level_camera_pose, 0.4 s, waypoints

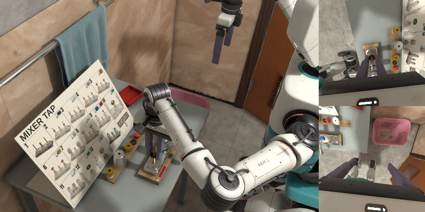R 266 673 1026, 0 100 0, 45 0 89, 128. L 20 838 657, 0 100 0, -91 0 41, 23. Camera 942, 3 69 73, 100 -4 0
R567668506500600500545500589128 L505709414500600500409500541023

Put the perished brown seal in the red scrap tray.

L503696422501600503405500531000
